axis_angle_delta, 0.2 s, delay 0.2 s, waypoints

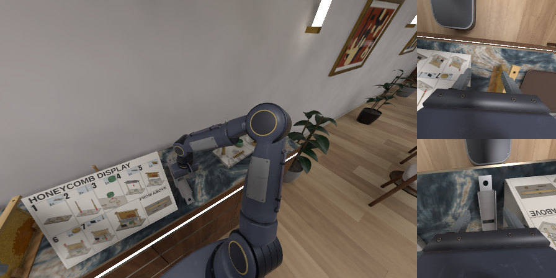R 428 -150 100, 0 11 -99, 2 99 11, 76. L 372 419 201, 0 0 -100, 0 100 0, 70. Base. Camera 45 -44 687, 65 -40 -65, -53 -85 0

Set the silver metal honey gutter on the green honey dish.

right position: 0.2 0.8 -3.5; rotation: 1.00 -0.04 -0.01 0.7
left position: 0.0 0.0 0.0
base: 0.0 0.1 0.0
